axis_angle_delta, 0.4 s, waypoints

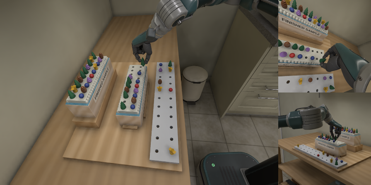R 563 -347 163, 1 0 -100, 86 -51 0, 5, tips 15 33 124, 16 62 125, 7 44 67, -10 41 60, -21 41 54. Camera 549 145 518, 7 -66 -75, -100 1 -10

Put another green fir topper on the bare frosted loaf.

position: 5.6 2.4 -1.0; rotation: -0.05 -0.14 -0.99 1.4; gripper: 0.0; thumb: 0.0 0.6 -0.2; index: 0.1 -0.6 -0.2; middle: 0.0 0.0 0.1; ring: 0.0 0.0 0.0; little: 0.0 0.0 0.0
